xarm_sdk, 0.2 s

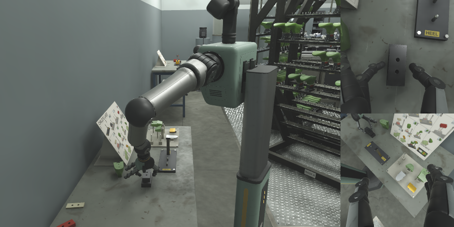R 497 -284 332, 13 61 -78, 98 -20 1, 126, tips 0 -75 145, 23 74 147, 0 74 147, -23 74 147. L 348 273 38, 25 -40 -88, -85 -53 1, 54, tips 0 37 145, 23 -103 129, 0 -35 147, -23 -103 129. Base. Camera -428 1234 773, 52 -79 -32, -84 -54 -1
right.set_servo_cartesian([497.4, -284.2, 331.8, 179.5, -38.4, 78.6])
right.set_gripper_position(850)
right.move_thumb(0.0, -75.3, 145.1)
right.move_index(23.0, 73.6, 146.7)
right.move_middle(0.0, 73.6, 146.7)
right.move_ring(-23.0, 73.6, 146.7)
left.set_servo_cartesian([347.7, 272.8, 37.9, 179.6, -28.0, -57.6])
left.set_gripper_position(366)
left.move_thumb(0.0, 36.6, 144.9)
left.move_index(23.0, -102.9, 128.8)
left.move_middle(0.0, -35.4, 146.7)
left.move_ring(-23.0, -102.9, 128.8)
base.move(0.0, 0.0, 0.0)

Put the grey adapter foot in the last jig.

right.set_servo_cartesian([497.6, -284.2, 331.7, 179.5, -38.4, 78.6])
left.set_servo_cartesian([349.3, 273.3, 35.1, 179.6, -28.0, -57.6])
left.set_gripper_position(270)
left.move_thumb(0.0, 28.0, 144.9)
left.move_index(23.0, -102.6, 128.2)
left.move_middle(0.0, -26.7, 146.7)
left.move_ring(-23.0, -102.6, 128.2)
base.move(-0.1, 0.1, 0.0)
